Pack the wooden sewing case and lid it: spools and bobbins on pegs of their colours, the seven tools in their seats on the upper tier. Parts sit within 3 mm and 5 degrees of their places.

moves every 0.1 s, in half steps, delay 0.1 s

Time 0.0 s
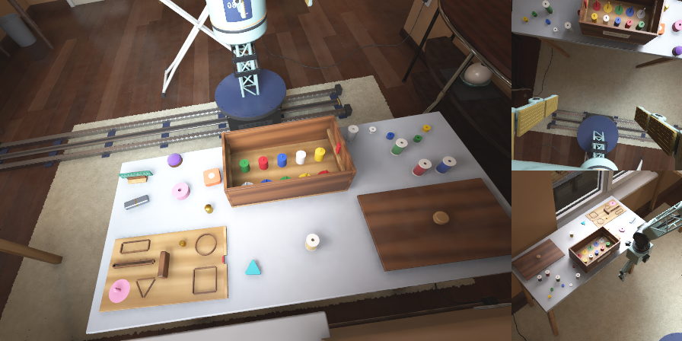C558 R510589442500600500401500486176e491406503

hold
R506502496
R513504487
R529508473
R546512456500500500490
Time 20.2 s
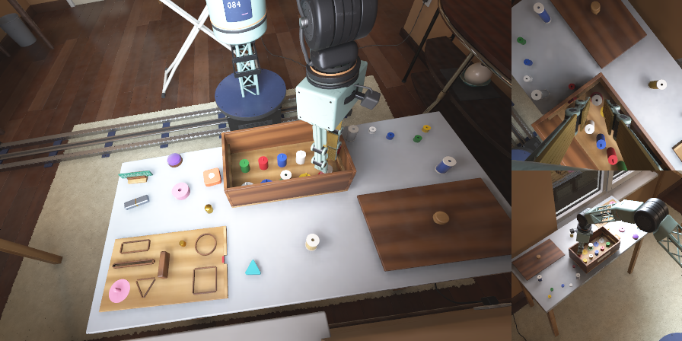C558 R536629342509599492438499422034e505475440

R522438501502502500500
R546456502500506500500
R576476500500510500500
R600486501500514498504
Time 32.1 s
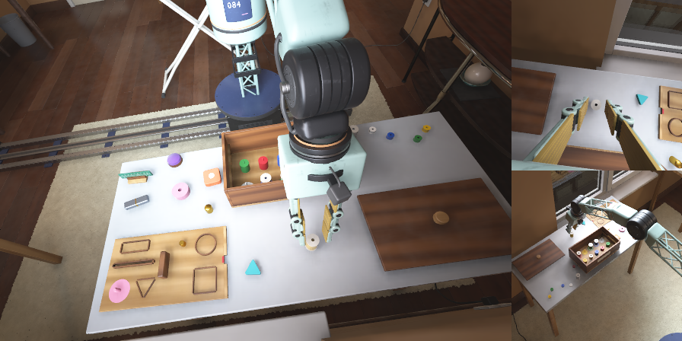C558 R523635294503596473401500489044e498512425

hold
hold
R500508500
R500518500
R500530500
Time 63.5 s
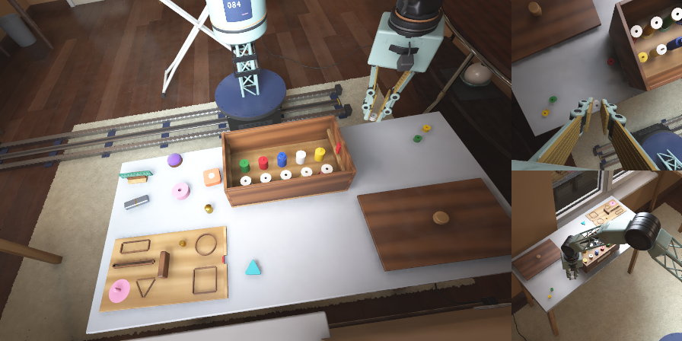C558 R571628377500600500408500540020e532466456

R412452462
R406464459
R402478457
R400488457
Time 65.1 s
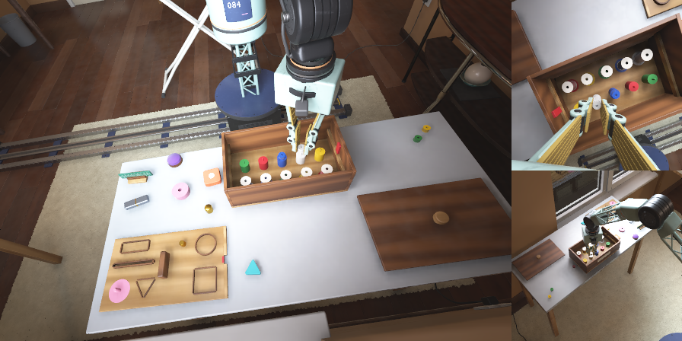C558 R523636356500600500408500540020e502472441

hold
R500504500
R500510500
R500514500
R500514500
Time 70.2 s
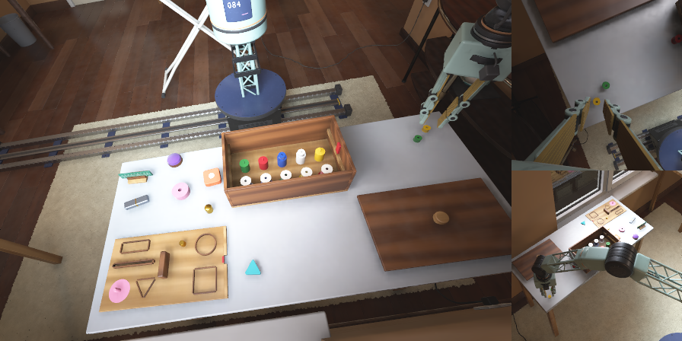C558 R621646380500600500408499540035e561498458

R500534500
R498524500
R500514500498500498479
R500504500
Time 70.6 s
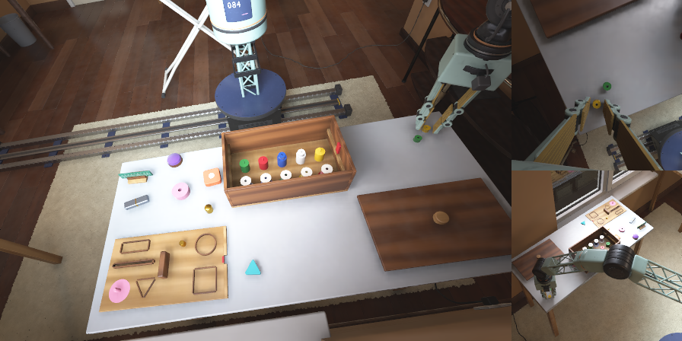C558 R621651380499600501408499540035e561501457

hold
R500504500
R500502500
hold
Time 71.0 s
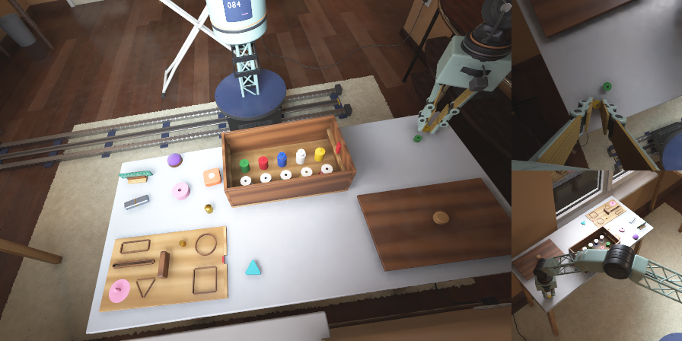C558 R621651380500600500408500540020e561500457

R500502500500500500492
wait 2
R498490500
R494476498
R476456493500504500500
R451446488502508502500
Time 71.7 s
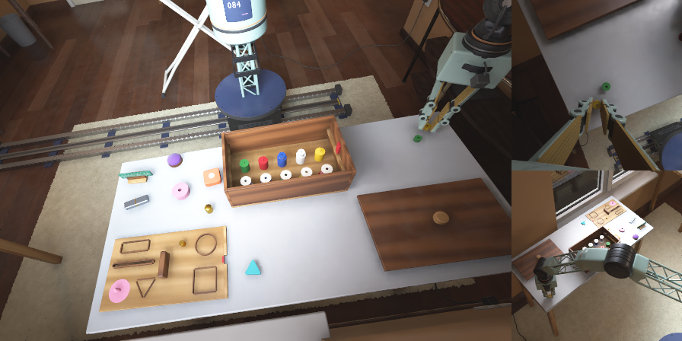C558 R619647379500600499409501541020e560496458

R425438482502514500500
R411440476502520500500
R401444473502526502500
R399450473504528502500
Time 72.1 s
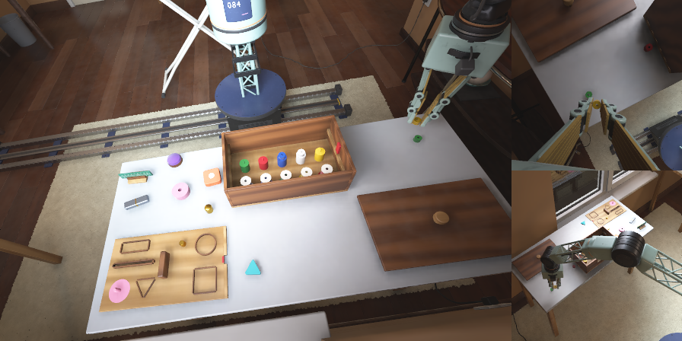C558 R602635375501600499415502553020e548482456

R395454473502530502500
R392456471502532502500
R392460471502534504500
R392466471502536504500
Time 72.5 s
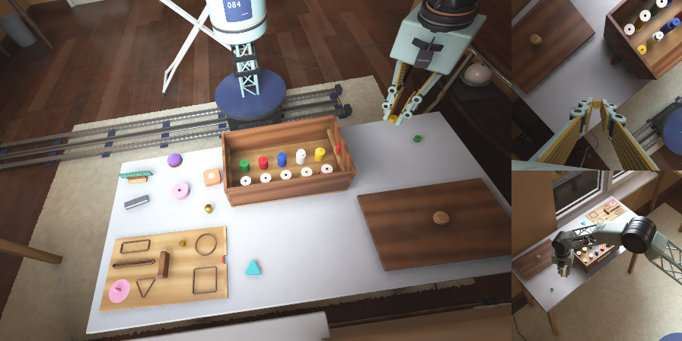C558 R577625368501600500432501573020e534472453

R390470471500536504500
R388474471500534502500
R388482469500532502500
R388494469502530502500
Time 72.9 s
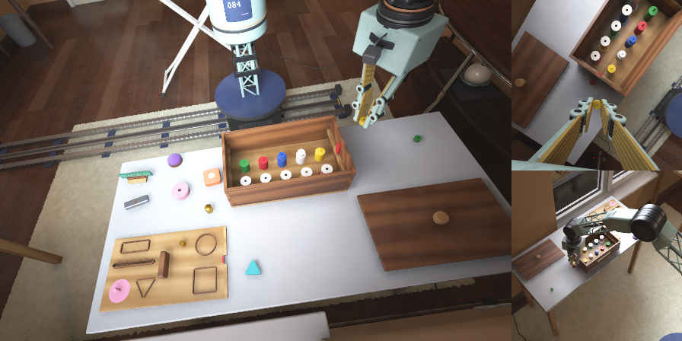C558 R557621363501600500449501586020e520465451

R394512471502526504500
R407528475500520502500
R435548483498512502500
R464562492498506502500
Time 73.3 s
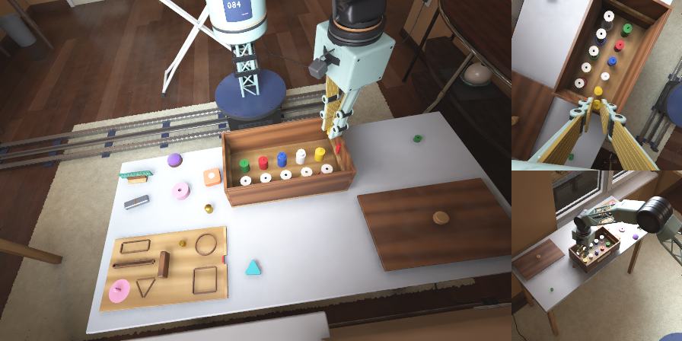C558 R537627358501600501463500593020e509468445

R486558497
R496544498
R500524500
R502516500
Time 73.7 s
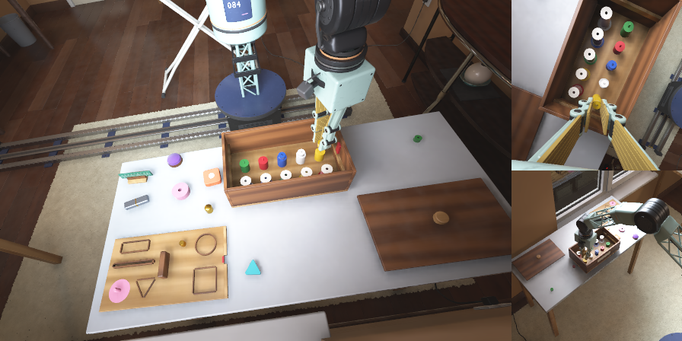C558 R536635358500600500463500593020e510473442

hold
hold
hold
R500504500
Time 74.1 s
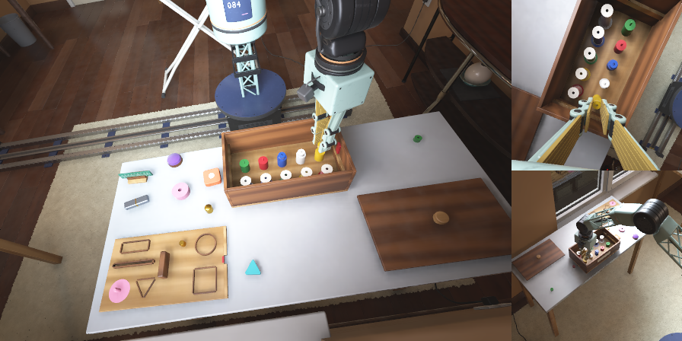C558 R537636358500600500463500593020e510474442

R500510500
R500514500
R500516500
R500516500
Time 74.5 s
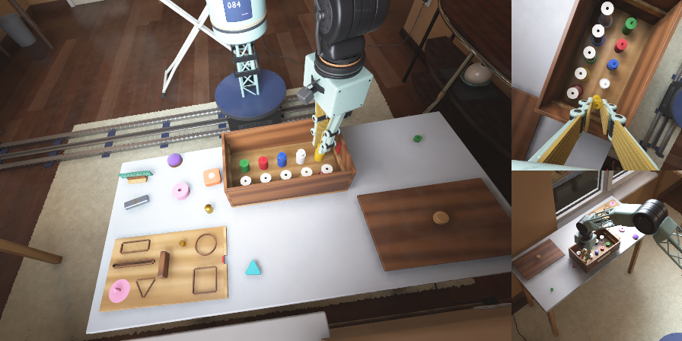C558 R537638358500600500463500593020e510475441

R500518500
R500514502
R500510500
hold
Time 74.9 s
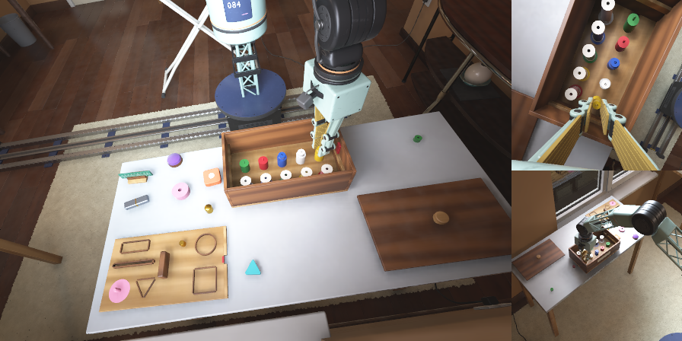C558 R537641358500600500463500593020e510477441

hold
R500500500500502500510
R500500500500502500505
R500500500500500500500
hold
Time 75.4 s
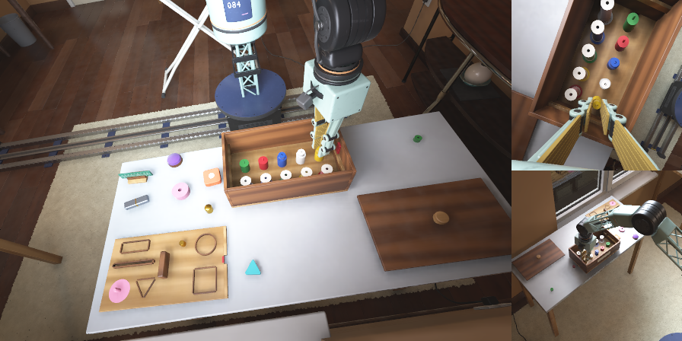C558 R537641358500600500463500593025e510477441

hold
hold
R500488500
R500472500
R500444500
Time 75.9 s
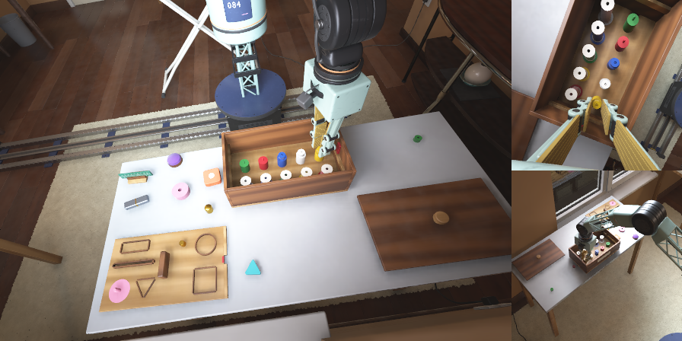C558 R537639357500600500463500593025e510475441

R504426500
R516420497500504500500
R532430494502510500510
R558456489502520502500
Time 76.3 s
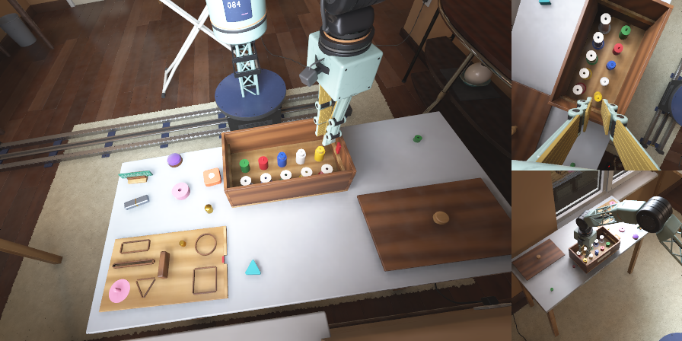C558 R540624357501600499466501594025e510467446

R577478484502530502500
R583504484500530502500
R571522484500526500500
R546546490500516498500
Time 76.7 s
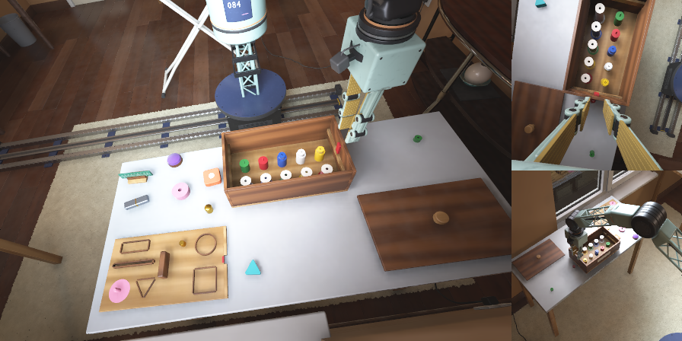C558 R555622354499600500485499599035e519473446

R520568495
R504580500
R502580500
R500566500
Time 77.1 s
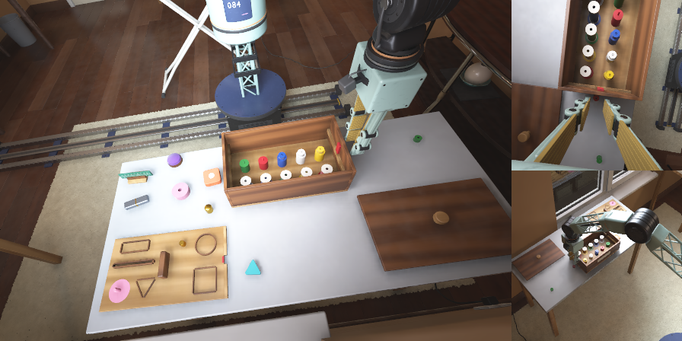C558 R557639353500600501488499599035e522484442

R500548500
R500526500
R500516500
hold
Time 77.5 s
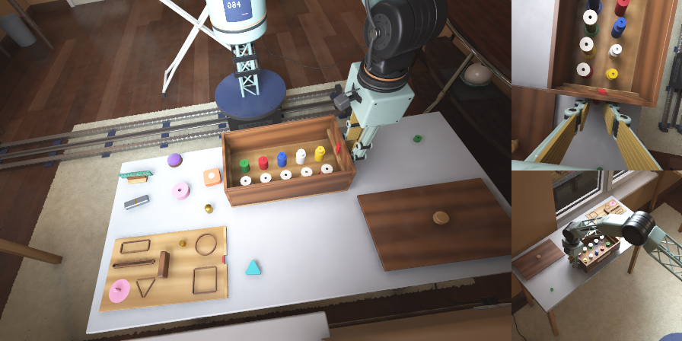C558 R557644353500600501488499599035e523488440

hold
hold
hold
R500510500
R500522500
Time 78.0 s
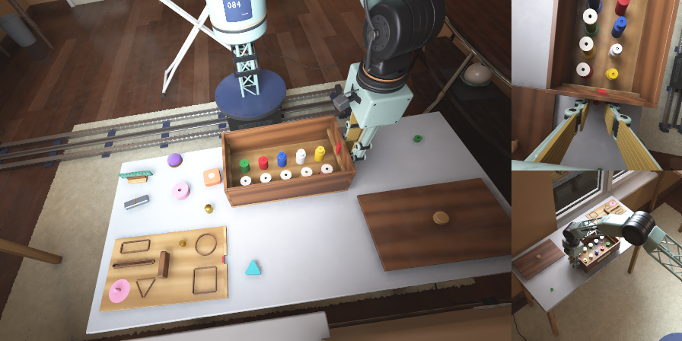C558 R557645353500600500488500599035e523488440

R500534500
R500534500
R500526500
R500514500498500500479
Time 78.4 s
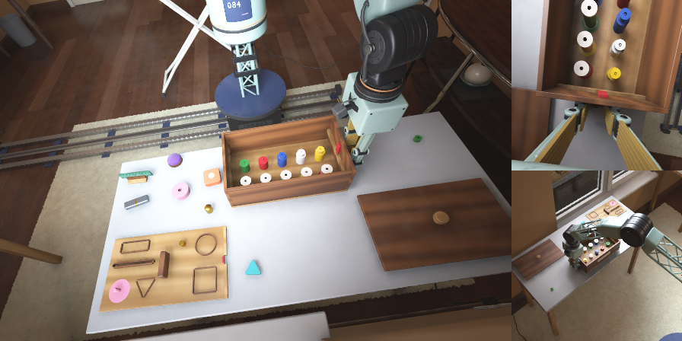C558 R557651353500600501488499599035e523493438

R500504500
hold
hold
R500502500
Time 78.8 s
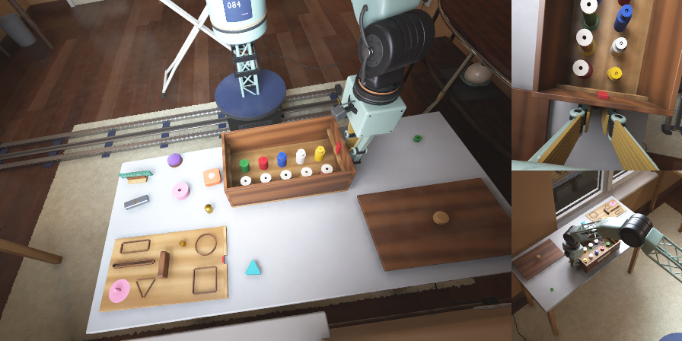C558 R557652353500600500488500599019e523493438

hold
R500502500500500500492
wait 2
R500490500
R500476500
R500448500
R500428500
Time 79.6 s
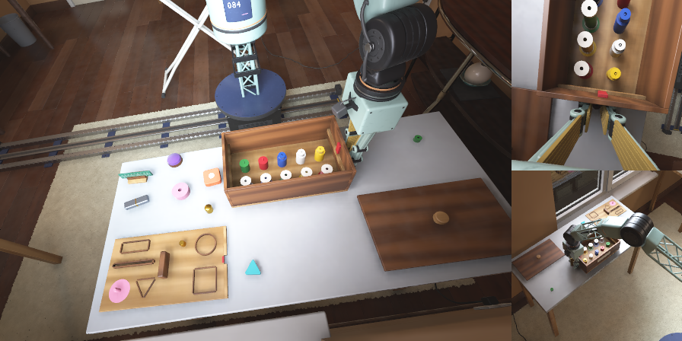C558 R557647353500600499488501599019e523489440

R500408500
R500396500
R500396500
R498406500
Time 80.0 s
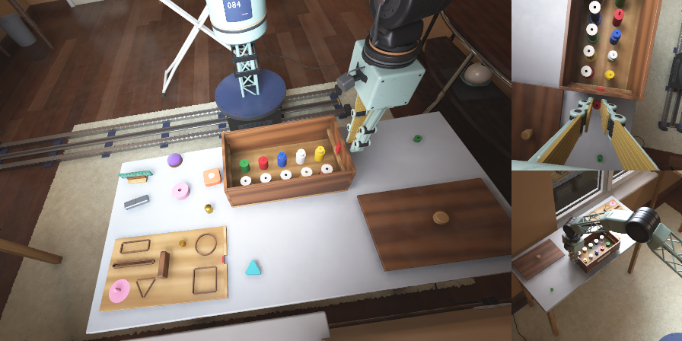C558 R557627353500600499488501599019e521476445

R488430499
R472450499502498502500
R442472499502494500500
R416488498502492500500
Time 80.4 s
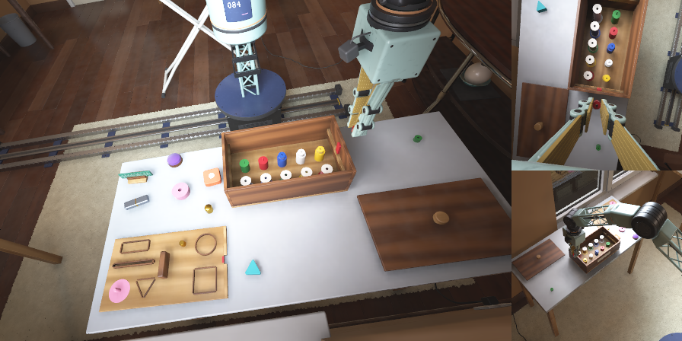C558 R552615353500600499486501599019e517468448

R396500499502488500500
R392510499502486500500
R390518499500484500500
R390522499500484502500
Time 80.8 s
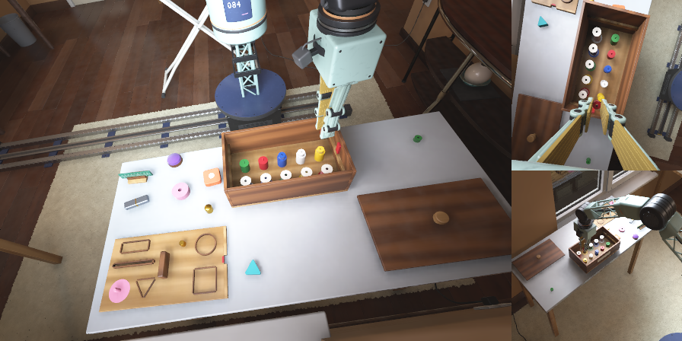C558 R527617353501600500475501597019e503464446

R392528497500484502500
R394532497500486504500
R396538499500488502500
R404544501500490502500
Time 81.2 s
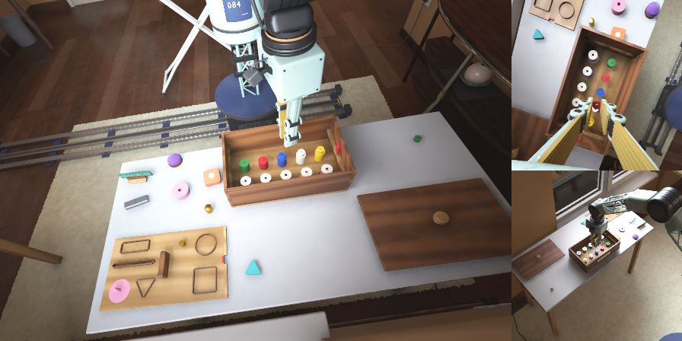C558 R505624353501600500466500594019e491464443

R422548500500492502500
R444550501
R470542499
R488534499
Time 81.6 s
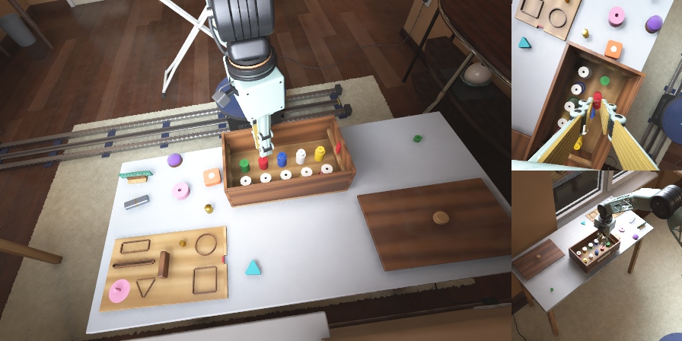C558 R495633353501600501463500593019e484469439

R498522500
R500514500
R502506500
R502502500500498500500
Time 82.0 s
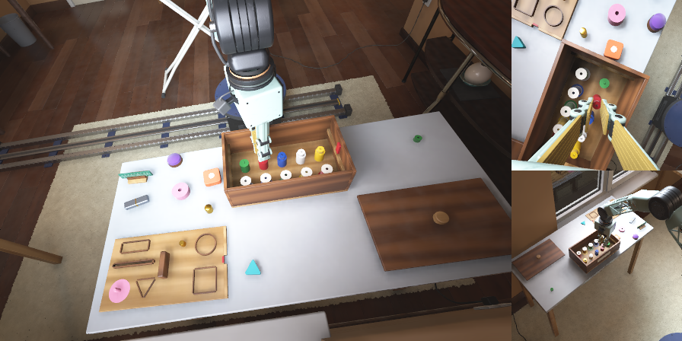C558 R495636353500600500463500593019e484471438

hold
hold
R500506500
R500510500
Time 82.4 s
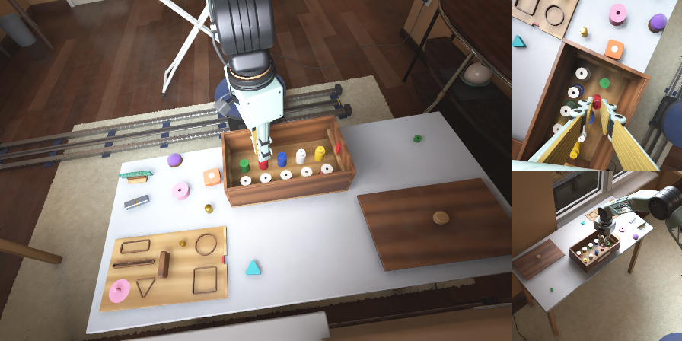C558 R495636353500600500462500593019e484471438

R500514500
R500514500
R500516500
R500516500
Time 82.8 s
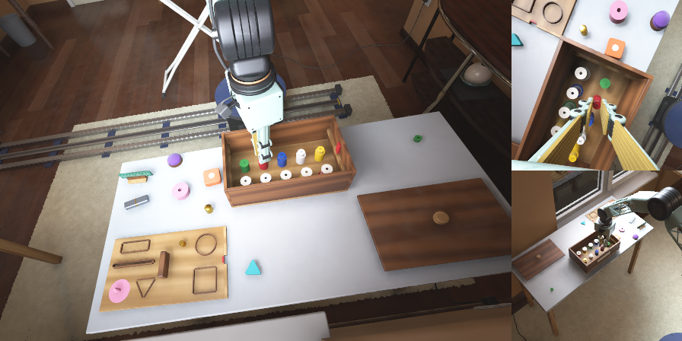C558 R495639353500600500462500593019e484473437

R500514500
R500508500
R500504500
hold
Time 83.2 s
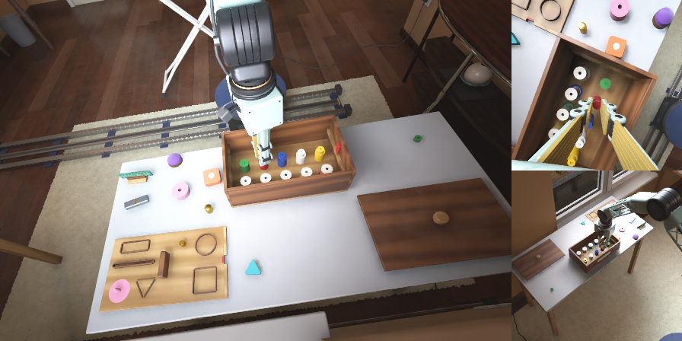C558 R495641353500600500462500593019e485474436

hold
R500502500500500500510
R500502500500500500506
hold
hold
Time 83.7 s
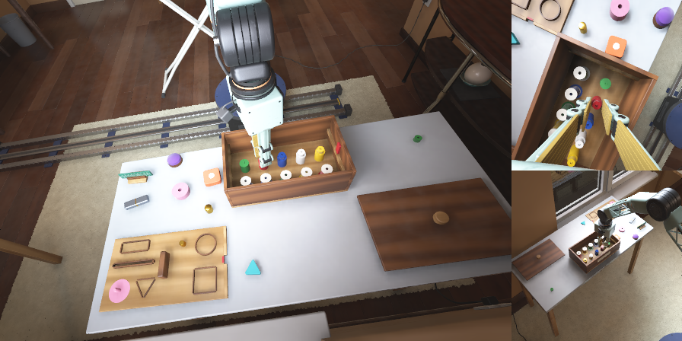C558 R495642353500600500462500593026e484475436

hold
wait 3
R500488500
R502474500
R506454500
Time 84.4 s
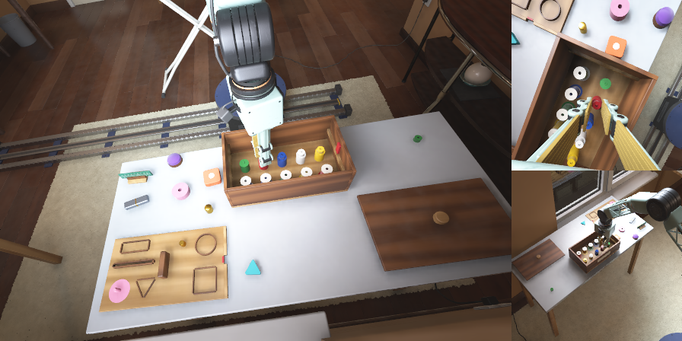C558 R495640353500600500462500593026e484473437

R516444501
R542442508
R573450512500498500500
R597462515500494502500
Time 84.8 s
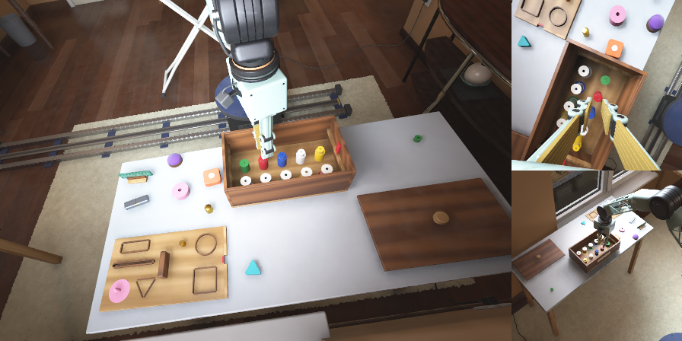C558 R501629354500600500462501593026e489465442

R605474515502494502503
R609482515502494500503
R611486517502492498504
R611490519500492498500
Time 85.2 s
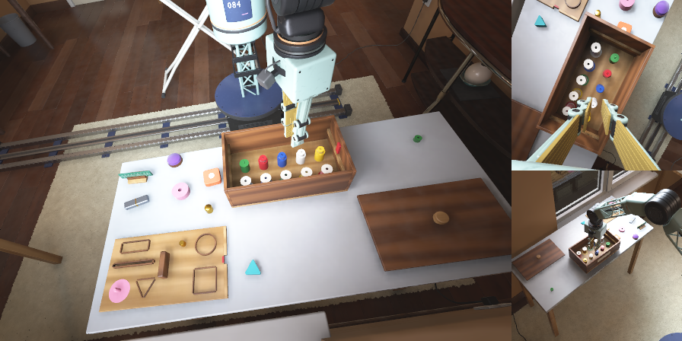C558 R525624357499600500458500591026e502464445

R611494517500492498507
R611500517500492498500
R611502517500490498500
R611504519500490498500
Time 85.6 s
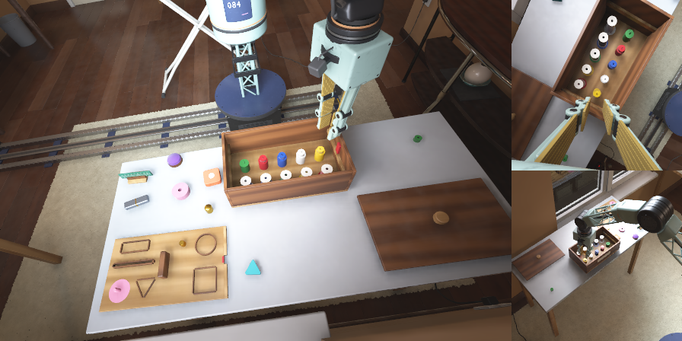C558 R545623360499600500453500588033e516466448

R611506517500492498500
R611510517500492498500
R611512515500492498503
R611514517500492498500
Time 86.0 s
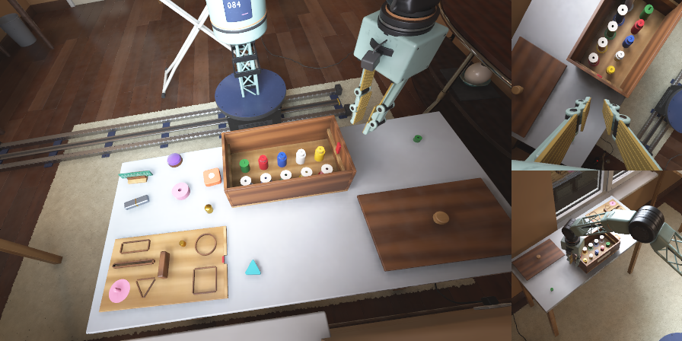C558 R568624364499600500448499585033e530472451

R611518517500492498500
R609522517500492496500
R607526517500492496500
R605536515
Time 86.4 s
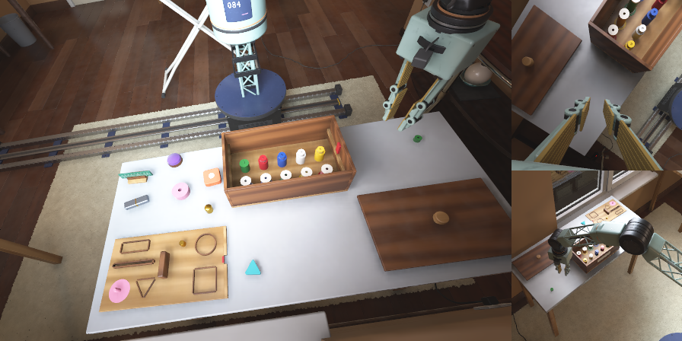C558 R591628367499600501443499582036e543482453

R599542515498496498500
R579550512498496498500
R556552507
R526550503
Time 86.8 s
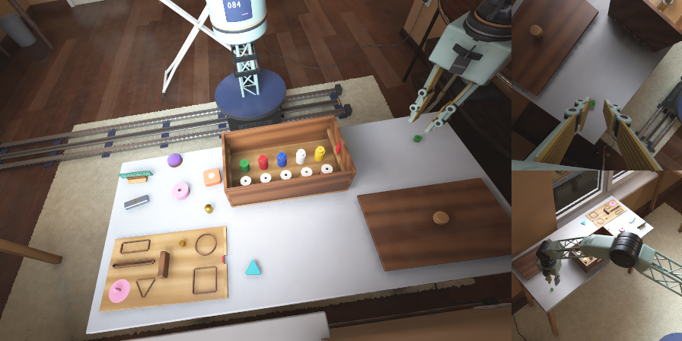C558 R610637370498600501440498580036e554495454

R508538500
R500522500
R500512498
R498506500
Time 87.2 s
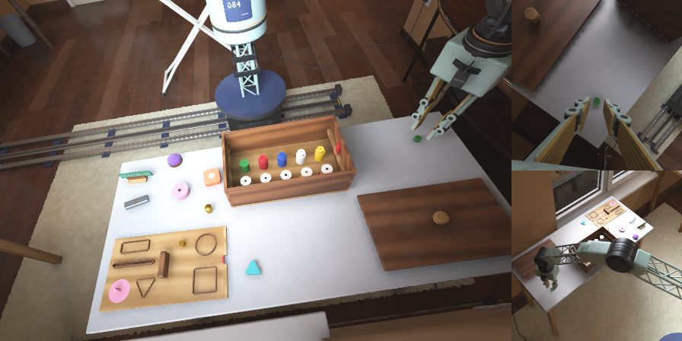C558 R612644370499600500440500580036e555498453

hold
hold
hold
R500510500
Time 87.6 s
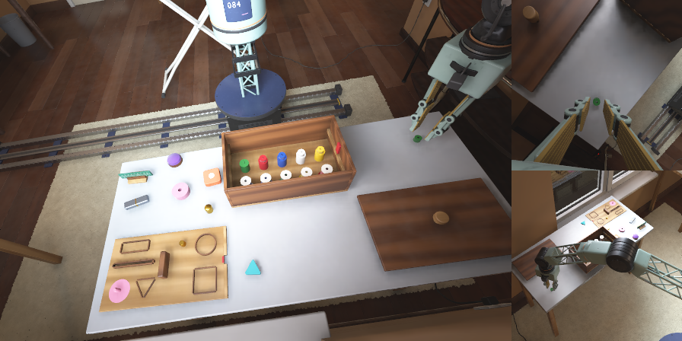C558 R611644370500600500440500580036e555498453

R500522500
R500534500
R500534502
R500526502
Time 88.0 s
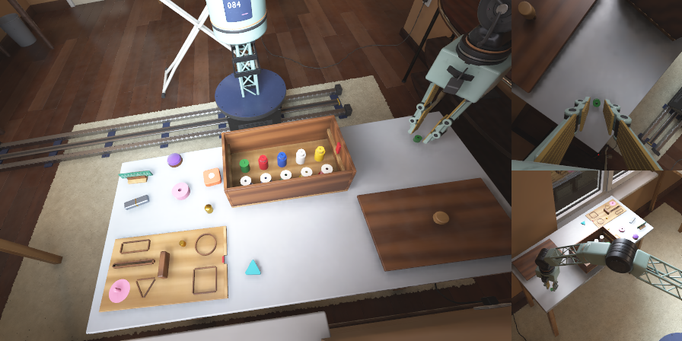C558 R611650370500600500440500580036e555502452

R500514500500500500479
hold
R500502500
hold
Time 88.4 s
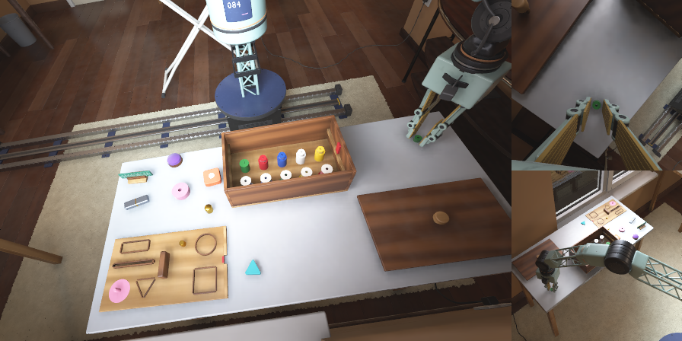C558 R611652370500600500440499580020e555503452

R500502500
hold
R500502500500500500492
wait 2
R498490500
R496476500
R484452497
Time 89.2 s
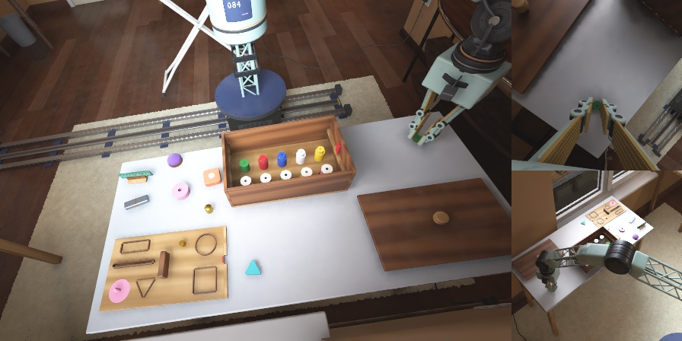C558 R611651370500600500440500580020e555501452

R468436494
R439430491
R417434488502500500500
R403442485
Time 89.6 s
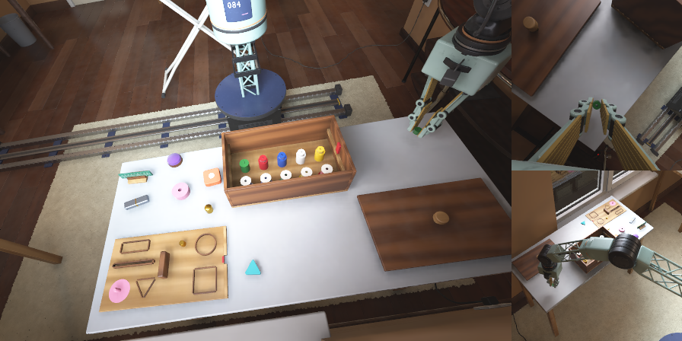C558 R603638369500600499440501580020e547487453

R399450485
R395460485
R391464483
R391468481
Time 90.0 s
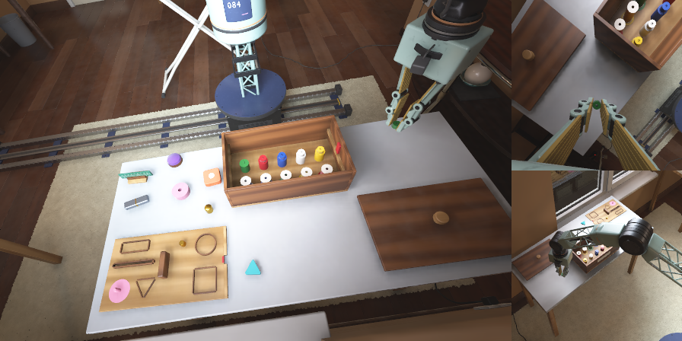C558 R579627366501600499440501580020e534475452

R391472483
R389476483
R389478483
R389480483
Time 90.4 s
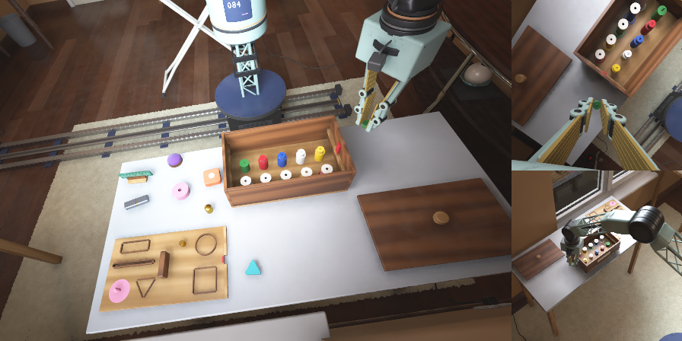C558 R559623363501600500440501580020e520467450

R389484483
R387488482
R387490484
R389492483
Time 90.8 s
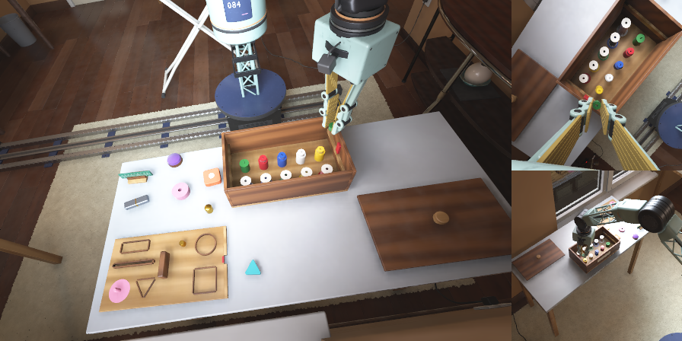C558 R533619359501600500440501580020e506462448

R389496483
R387500484
R387504484
R389508481
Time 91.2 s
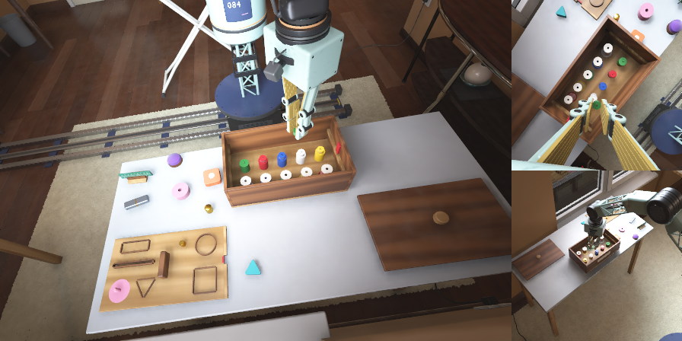C558 R513619356501600500440500580020e492461445

R389514481
R391528483
R399538485
R423552490
